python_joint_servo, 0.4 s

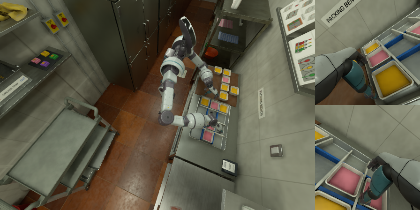R joints 68 79 -72 109 56 -49 43, 633 -468 106, 0 1 -100, 100 -3 0, 108, tips 21 -6 153, 30 122 155, 5 122 154. L joints 53 22 -64 125 15 -106 68, 533 -57 106, 3 2 -100, -100 1 -3, 106, tips 21 5 154, 30 -121 155, 6 -122 155. Torso joints 559. Base. Camera 157 -1013 1288, -15 44 -89, 93 37 3
right.servo_j([1.179, 1.379, -1.260, 1.903, 0.980, -0.857, 0.746])
right.gripper.move(0.108)
right.move_thumb(0.021, -0.006, 0.153)
right.move_index(0.030, 0.122, 0.155)
right.move_middle(0.005, 0.122, 0.154)
left.servo_j([0.928, 0.391, -1.115, 2.173, 0.256, -1.855, 1.187])
left.gripper.move(0.106)
left.move_thumb(0.021, 0.005, 0.154)
left.move_index(0.030, -0.121, 0.155)
left.move_middle(0.006, -0.122, 0.155)
torso.move(0.559)
base.move(0.000, 0.000, 0.000)

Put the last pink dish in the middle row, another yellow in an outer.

right.servo_j([1.199, 1.232, -1.257, 1.975, 0.836, -1.013, 0.920])
right.move_thumb(0.021, -0.005, 0.153)
right.move_index(0.030, 0.121, 0.154)
left.servo_j([0.917, 0.553, -1.025, 2.184, 0.348, -1.738, 1.125])
left.gripper.move(0.107)
left.move_thumb(0.021, 0.006, 0.154)
